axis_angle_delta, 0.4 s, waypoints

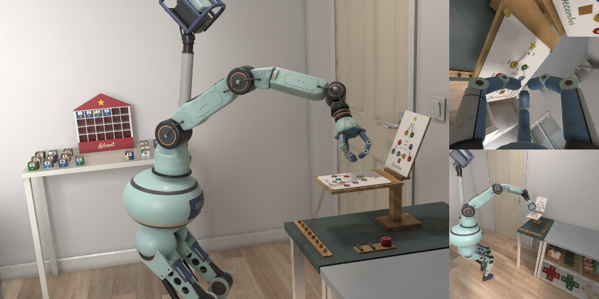R 709 -163 1039, 34 -51 -79, 44 -66 61, 14, tips 0 -15 133, 13 8 133, -13 8 133. Base. Camera 901 -1901 1517, -34 91 -24, 94 34 -7

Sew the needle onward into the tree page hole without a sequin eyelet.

position: 1.5 -2.0 -3.4; rotation: 0.59 0.25 0.77 1.2; thumb: 0.0 0.0 0.1; index: 0.0 0.0 0.0; middle: 0.0 0.0 0.0
base: 0.0 0.0 0.0
